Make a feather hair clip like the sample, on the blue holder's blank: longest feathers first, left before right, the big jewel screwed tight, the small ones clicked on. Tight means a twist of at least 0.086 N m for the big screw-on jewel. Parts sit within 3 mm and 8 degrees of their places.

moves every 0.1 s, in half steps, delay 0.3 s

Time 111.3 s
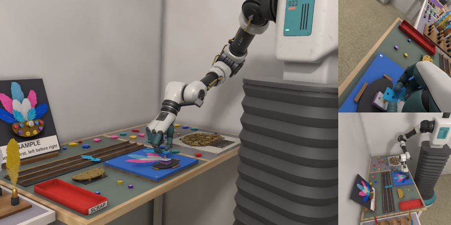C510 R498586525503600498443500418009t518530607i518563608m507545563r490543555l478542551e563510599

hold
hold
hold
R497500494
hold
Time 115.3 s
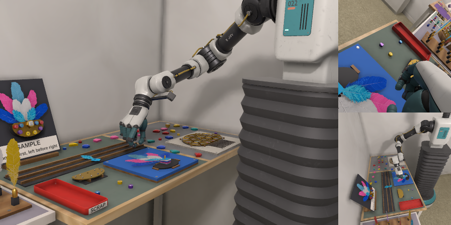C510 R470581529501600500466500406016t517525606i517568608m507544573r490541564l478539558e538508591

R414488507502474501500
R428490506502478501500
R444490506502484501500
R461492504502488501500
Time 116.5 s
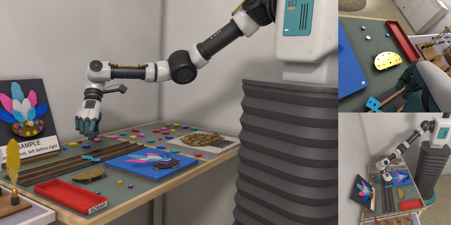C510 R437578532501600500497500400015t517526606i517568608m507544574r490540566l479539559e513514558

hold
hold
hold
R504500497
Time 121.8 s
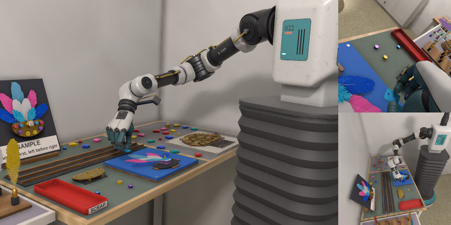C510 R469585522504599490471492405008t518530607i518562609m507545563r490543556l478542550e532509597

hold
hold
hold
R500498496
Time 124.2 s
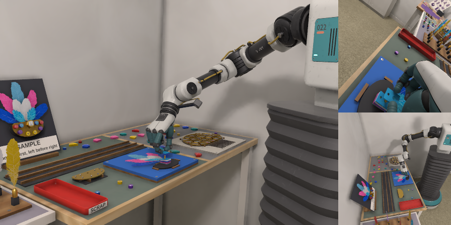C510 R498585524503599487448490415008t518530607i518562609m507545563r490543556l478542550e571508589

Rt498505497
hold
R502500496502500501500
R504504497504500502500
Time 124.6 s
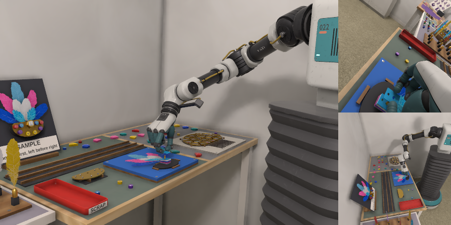C510 R498585524503599487448490415008t518530607i518562609m507545563r490543556l478542550e571508588

R503506499504502502500
R504506500504502502500
R503506499
R501504498502500501500
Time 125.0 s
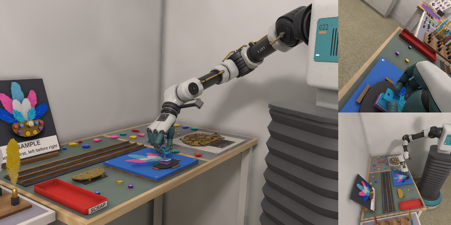C510 R498586524502599488448491415008t517531607i518562609m507545563r490543556l478542550e572509588

R499504497
R502504496
R502506496
R501508498
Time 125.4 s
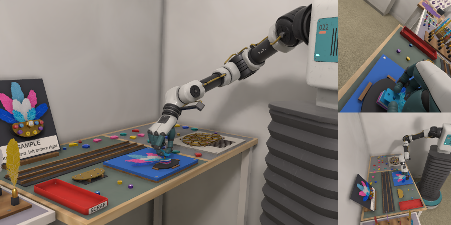C510 R498587525501599490447492415008t517531607i518562609m507545563r490543556l478542550e574512587

R501510498
R499510497
R499506497
hold
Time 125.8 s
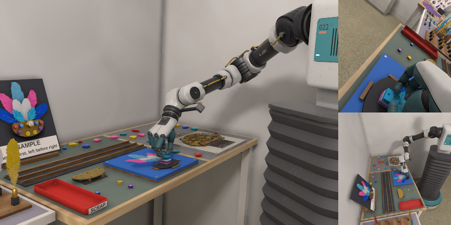C510 R498589525501599490447492415008t517531607i518562609m507545563r490543556l478542550e575516586

hold
Rt499503498i501494497
R501500498t500501500i500499500
Rt500498500i500502500
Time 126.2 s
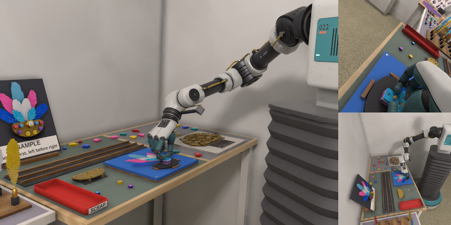C510 R498591525501599490447492415008t517531607i518562609m507545563r490543556l478542550e576517585

R499494497t500496501i500504500
R499478497t499493500i499508499m500500501r500499501l500500501
R497462496500502500500t498485504i497518502m500499505r500498504l500498504
R485458490501510498500t497486505i498516504m500499506l501497504
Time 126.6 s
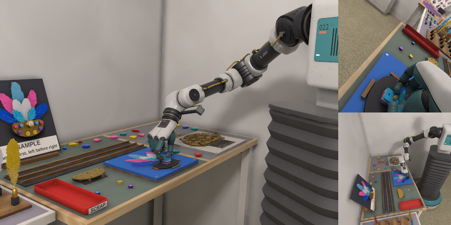C510 R498591525501599490447492415009t517530607i518563609m507545563r490543556l478542550e576517585

R471466482501520498500t498489505m500500506r500499506l500499504
R461478476503530499500t499495502i500503502m500500506l501500502
R458492477503536499500m500499505r500500504l501500502
R456500476503540499500l500500502
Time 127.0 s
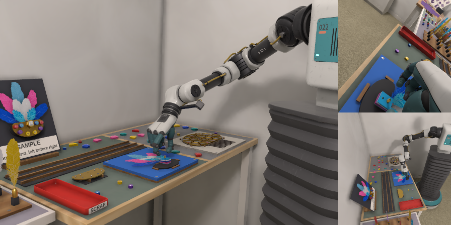C510 R496584524501600490443493418033t515514611i515581612m507544568r490541560l478539554e573513587

R456502476503540499500t501500500r500500502l500500502
R459500475503538499500l500500502
R456500476503538499500m500500501r500499501
R456502476503540499500r500499501
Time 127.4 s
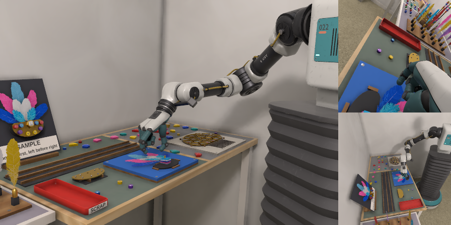C510 R487583519500600492424494435037t514511612i515582613m507543573r490541564l478540557e576533574

R456502476503540499500l501500501
R458500477503538499500
R458500477503538499500
R458500477504538497500
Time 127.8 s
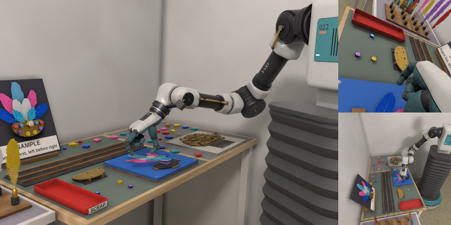C510 R478584515499600493409496459037t515511612i515582613m507543574r490540566l478539559e574548555

R458500477504538497500
R455500478504538500500
R458500477504540500500
R458500477503540499500
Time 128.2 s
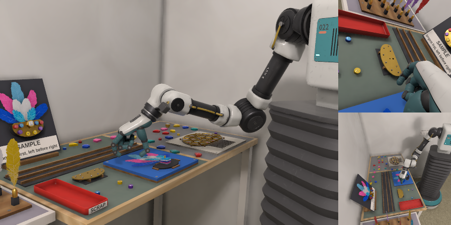C510 R469584510499600495401498485037t515511612i515582613m507543574r490540566l479539559e568554535

R458500477503538499500
R458500477503538499500
R458498477503538499500
R460498478503538499500
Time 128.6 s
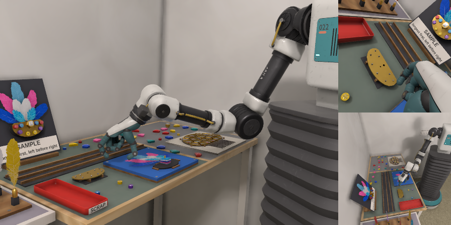C510 R460585506499600497401500514037t515511612i515582613m507543574r490540566l479539559e560554519

R460500478503538499500
R460504478503538499500
R461508479503536499500
R472518485503524499500
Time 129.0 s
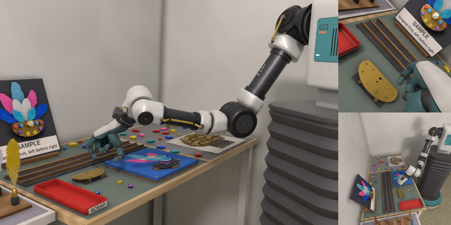C510 R451586501500600498408500540037t515511612i515582613m507543574r490540566l479539559e551548506

R484526491
R495520497
hold
hold
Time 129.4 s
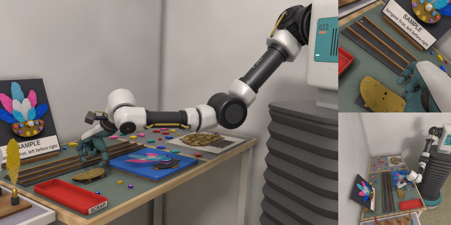C510 R443589498501600500419501558037t515511612i515582613m507543574r490540566l479539559e543541499

hold
hold
hold
hold
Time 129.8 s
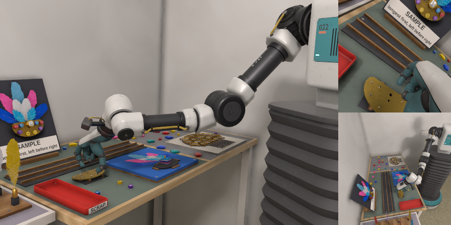C510 R443591497500600500419500558037t515511612i515582613m507543574r490540566l479539559e542540499

R504496500
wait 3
R503506499
R505518498
R505522498
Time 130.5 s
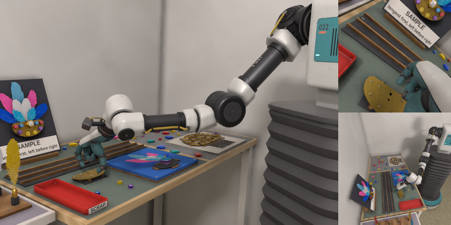C510 R443591498500600500419500558037t515511612i515582613m507543574r490540566l479539559e543540499

R505518498
R503508499
hold
hold
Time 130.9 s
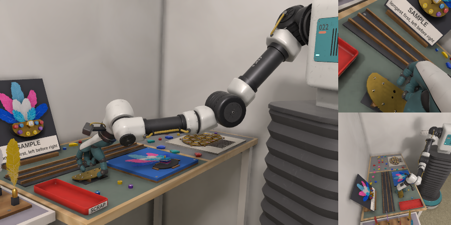C510 R443596498501600500419500558037t515511612i515582613m507543574r490540566l479539559e543541499

Rt501505495i501495494
Rt501505494
Rt501504496i501496496
Rt499500502i499500501
Rt499501503i499498502m500500498r500501498l500500499
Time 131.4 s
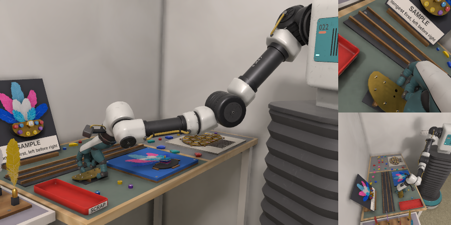C510 R444597498500600500419500558031t516515608i516578609m507543574r490540566l479539559e543541499

Ri500498501m500500497r500500497l500500497
Rt501503499i501497499m500500497r500500497
Rm500500497r500500497l500500498
Rm500500497l500501498
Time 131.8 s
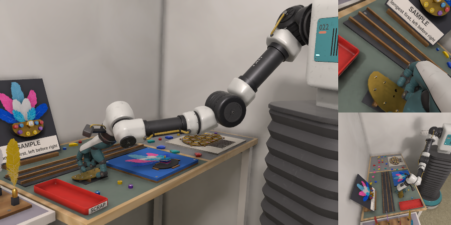C510 R443596498500600500419500558030t515515610i516577610m507543573r490540564l479540558e543541498

Rm500500497r500501498
Rm500501498
Rr500501498l500500499
R503488499
R503470499
R510448503
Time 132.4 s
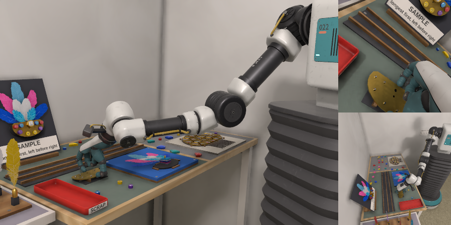C510 R443596498500600500419500558030t516516609i516577609m507544568r490541560l479541555e543541499

R523432508t500503500i500497499m500500499
R551440519t500504500i500496499m500500498r500501499l500500499
R582464534t500505499m500500497r499501498l500501498
R604488544i501495499
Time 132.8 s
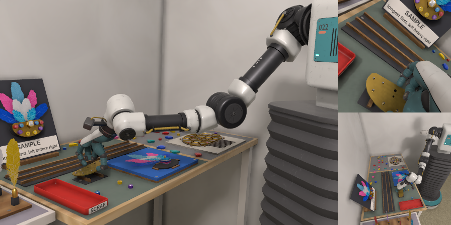C510 R445588498500600500419500558030t516516609i516577609m507544568r490541559l478540554e545543500

R611494547500500500500m500501498r500501498l500501498
R607494545m500501498
R607496545
R607496545r500500499
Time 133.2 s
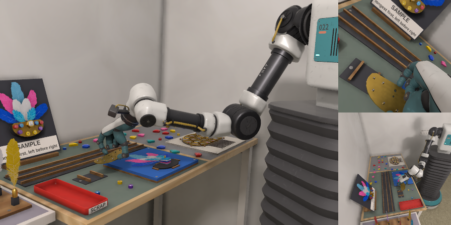C510 R464583507500600500419500558030t516516609i516577609m507544564r490542557l478541552e561554509

R607496545
R600496542
R590498536
R570504527
